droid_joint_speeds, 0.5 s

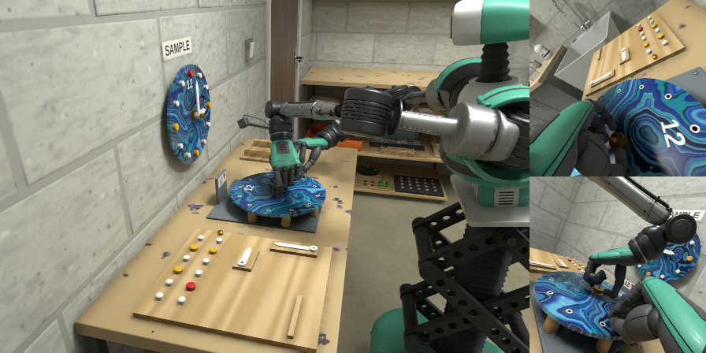R joints 71 53 -81 115 -149 12 -125, 513 14 58, 24 60 -76, 63 51 59, 0, tips 15 42 124, 22 49 125, 4 49 125, -12 50 122, -28 90 109. L joints 108 9 -112 63 96 -111 159, 551 117 45, 0 0 -100, 35 -94 0, 17, tips 17 -25 106, 17 -70 107, 6 -43 74, -10 -40 66, -21 -39 60. Torso joints 217. Base. Camera 349 1050 528, 23 -88 -42, -97 -25 0

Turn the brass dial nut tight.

[0.00, 0.00, 0.00, 0.00, 0.00, 0.00, 0.00, 1.00, 0.000, 0.000, 0.000, 0.000, 0.000, 0.000, 0.000, 0.000, 0.000, 0.000, 0.000, 0.000, 0.000, 0.000, 0.000, -0.01, -0.01, 0.00, -0.02, 0.00, 0.00, 0.01, 0.90, 0.002, -0.009, 0.000, 0.000, 0.010, 0.000, 0.000, 0.000, 0.000, 0.000, 0.000, 0.000, 0.000, 0.000, 0.000, 0.000, 0.000, 0.000, 0.000]
